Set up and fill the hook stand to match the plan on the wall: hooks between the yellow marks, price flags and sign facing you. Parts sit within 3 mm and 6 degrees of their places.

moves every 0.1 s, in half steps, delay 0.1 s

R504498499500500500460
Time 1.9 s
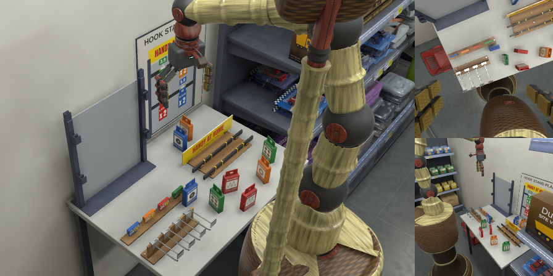C541 R494732553500600500584500554132e571632489

R511512510500504500460
R519538526500512500460
R528564544500522500500
R535584557500528500460
R541594564500530502460
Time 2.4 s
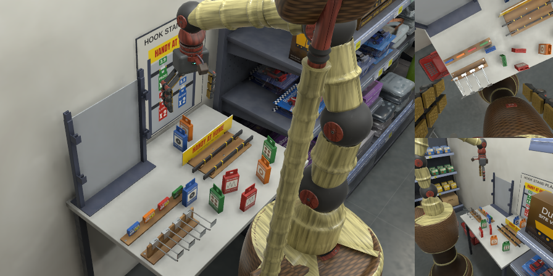C541 R498742560500600499590500544119e569633492

R544596565502530501460
R544594565502530500460
R543596563502530500460
R542596566504530499460
R544596565504530499460
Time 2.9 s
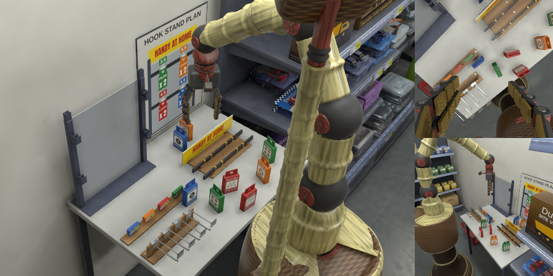C541 R508769578500600498599500517078e561639508

R542596566502532501460
R542596566502532501461
R544596565504530499500
R544596565504530499500
R542596566502530501500
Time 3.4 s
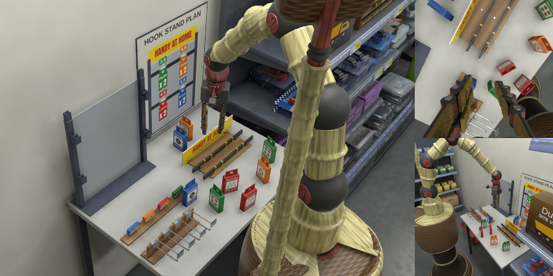C541 R519796596501600499599499488034e555651528

R540596566502530501500
R540596566504532499500
R542598566504532499500
R542596566502530501500
R540596566502530501500
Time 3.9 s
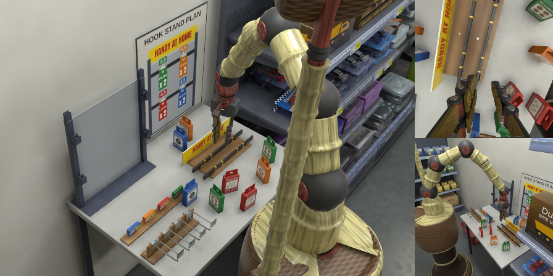C541 R530823614500600499591499459026e554670551

R539590562504530499500
R535580555504526499500
R526560543504520499500
R516540531502514501500
R508520516502508501500
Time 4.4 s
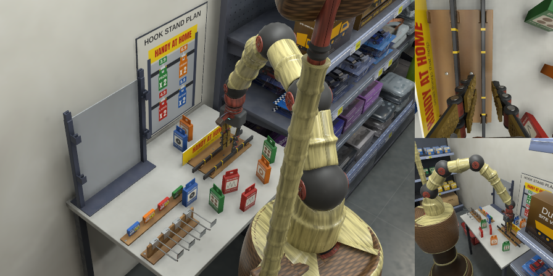C541 R538845628500600499580499439026e556691567

R503506505502504500500
hold
hold
R500496498
hold
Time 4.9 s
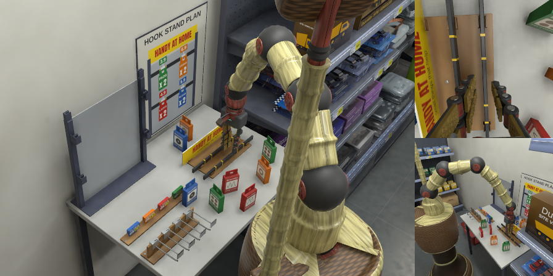C541 R539847630500600500578500437026e557694569

hold
R501492496
hold
R500494498
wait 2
R500520494502498500494
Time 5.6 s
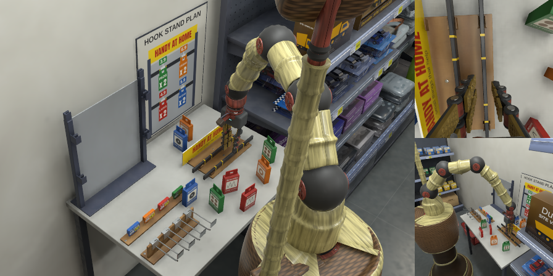C541 R539847630500600500578500437026e557693569

R501544489
R501550489
R500536498
R500516498
R501504496500500502500
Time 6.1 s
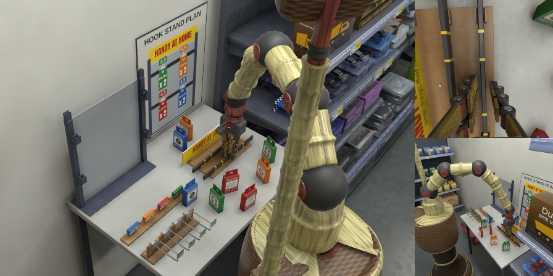C541 R539856629500600500578500438020e556700571

hold
R501496498500500500480
hold
hold
hold
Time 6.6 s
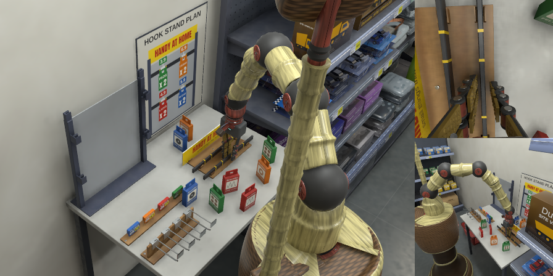C541 R539857629500600500578500438020e556701572

hold
hold
hold
hold
hold
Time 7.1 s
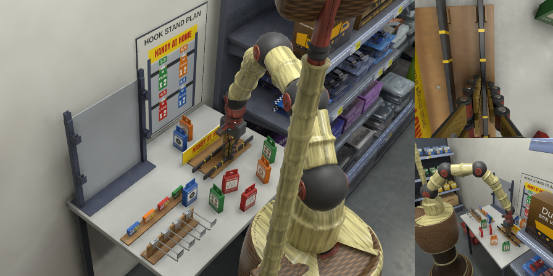C541 R539857629500600500578500438008e556701571

hold
hold
hold
R501474498
R499450494
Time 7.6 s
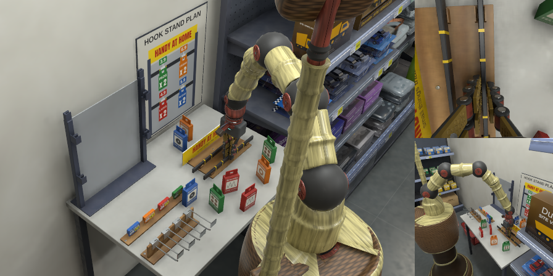C541 R539857629500600500578500438007e556701571

R484428488
R461422477500500502500
R430434460502500501500
R405450446502500501500
R393460439500500502500
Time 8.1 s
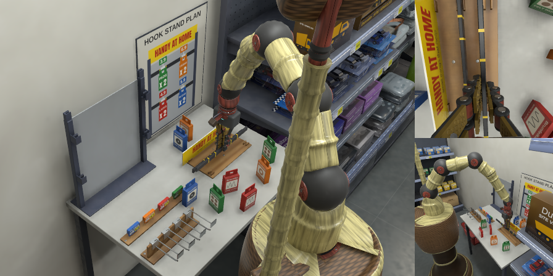C541 R529840622499600502578502438007e553687563

R393458439501500504500
R395458438501500506500
R398456440
R398458440501500504500
R394458441501500504500
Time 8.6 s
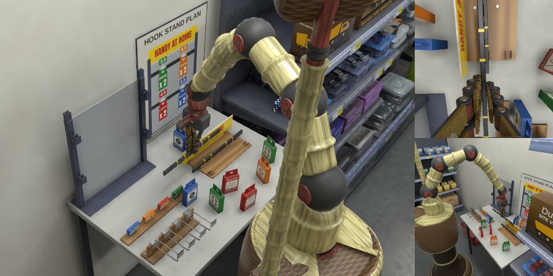C541 R500830606497600504578505438007e539678550

R391458446501500506500
R392458449501500506500
R391460454
R388460459501500504500
R385460463501500506500
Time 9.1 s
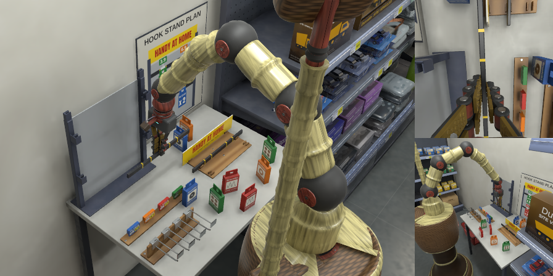C541 R470820592494600506578508438007e527674537

R387462469503500505500
R395464477
R409470482501500504500
R431478489
R457484493501500504500
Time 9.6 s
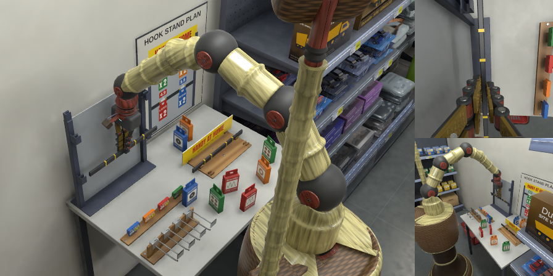C541 R441812585492599508578511438007e515677530

R481488497
hold
hold
hold
hold
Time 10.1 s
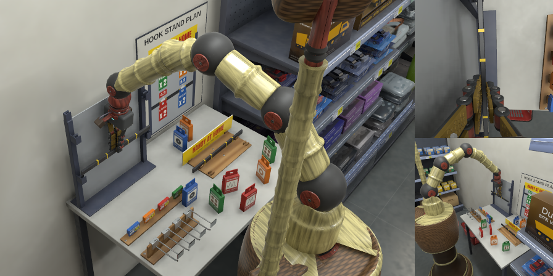C541 R437811584491599508577512438007e512679529

hold
R504496499
R506494500
hold
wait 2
R497508505
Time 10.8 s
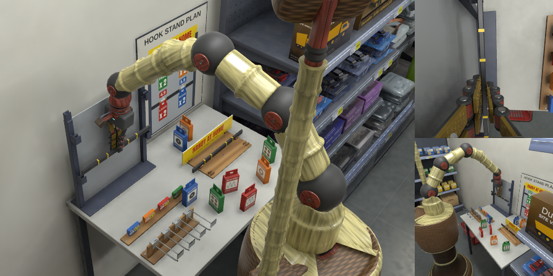C541 R437811584491599508577512438007e513678529

R492518510
R496522509
R501518504
R504516499
R503516497
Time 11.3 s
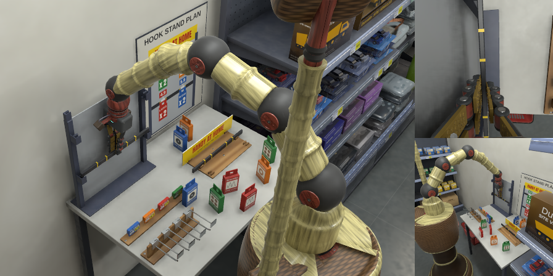C541 R436816586491599508578512438007e510683531

R501522498
R502522500
R504528499
R504534499
R504532499
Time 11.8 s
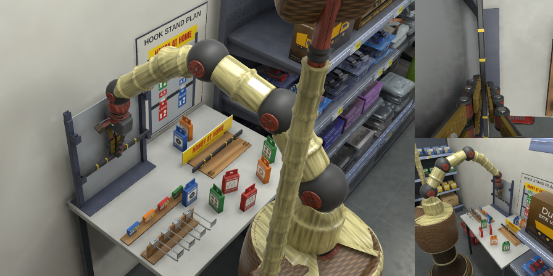C541 R436819586491599508577512438008e509685532

hold
R503504497
R503498497
R503496497
hold
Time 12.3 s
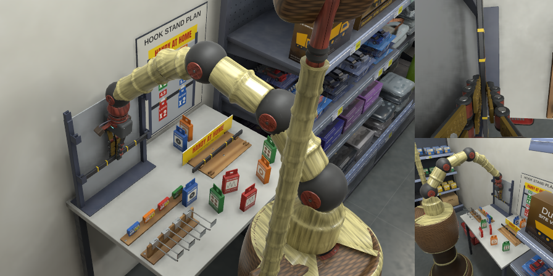C541 R436822586491599507578511438008e508687532

hold
R504494499500500500500
hold
hold
hold
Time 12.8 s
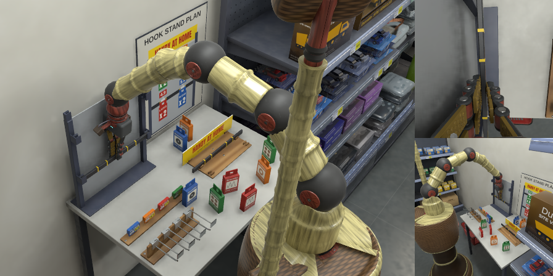C541 R436822586493600506578510438008e508687533

R504494499500500500500
hold
hold
hold
R504496499500500502512
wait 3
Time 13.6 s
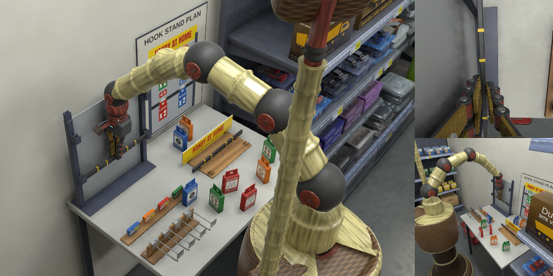C541 R436822586493600506578509438008e508687533

hold
hold
hold
hold
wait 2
R507466494503498503500
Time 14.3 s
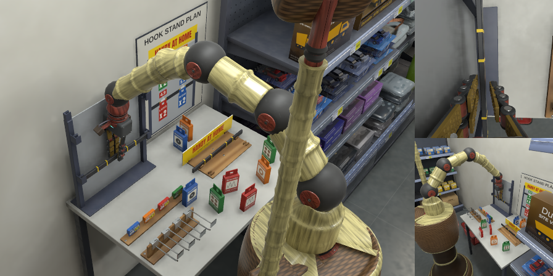C541 R436822586493600506578510438020e508687533

R514442482505494505504
R531450451502476501500
R551486417501456496500
R557508403501446496500
R560518396500442494500
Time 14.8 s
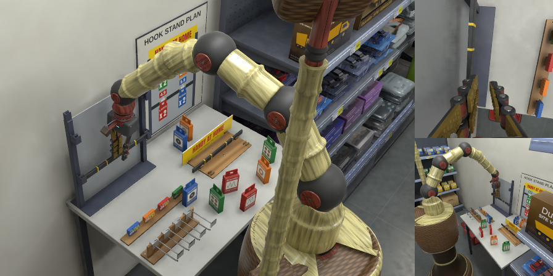C541 R442814576490599507587512453021e514676526

R562522395500442494500
R562522395500442494500
R562520395500442494500
R561520393499440494500
R561520393499440494500
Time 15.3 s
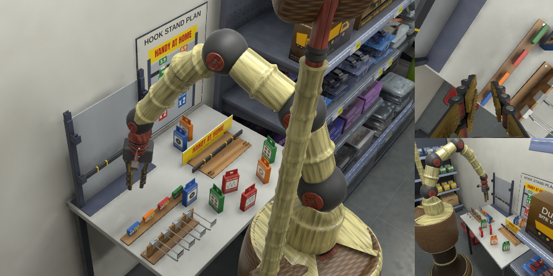C541 R458820548492600504600508506024e519667514

R562520395501442496500
R560520396501442496500
R560520396499442494500
R554520405499448494500
R547516420499456496500
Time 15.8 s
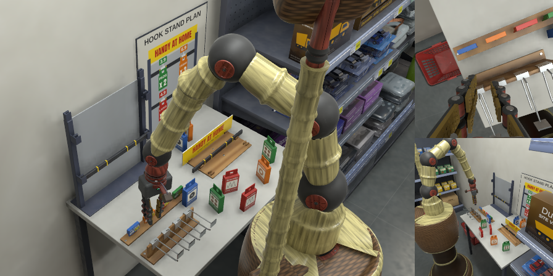C541 R474826519495600502581503558024e522663501

R536510441499468496500
R525506461500478498500
R511502481500488500500
hold
R502496500
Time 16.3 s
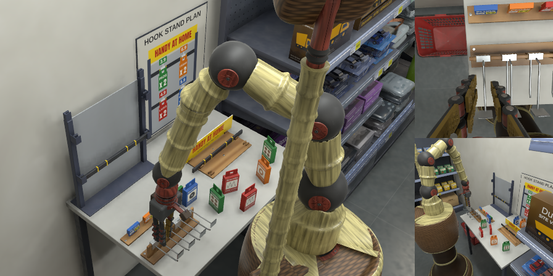C541 R482830505497600502562501578024e522663494

hold
R502500500500500500492
R504516499
R504534499500502498500
R502546500
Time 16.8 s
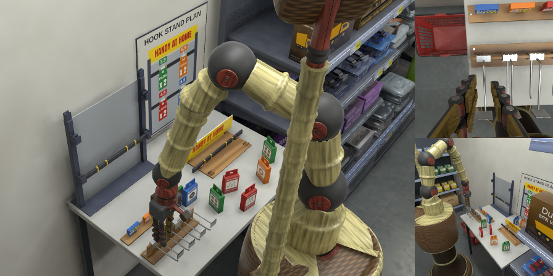C541 R482831505497600501562501578023e521664494

R500550500
R504550499
R504546499
R504538499
R502526500
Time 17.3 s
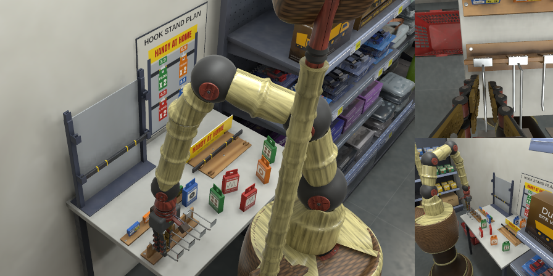C541 R483845505499600501563500578016e512675497

R502512500
hold
hold
R504496499500500502484
hold
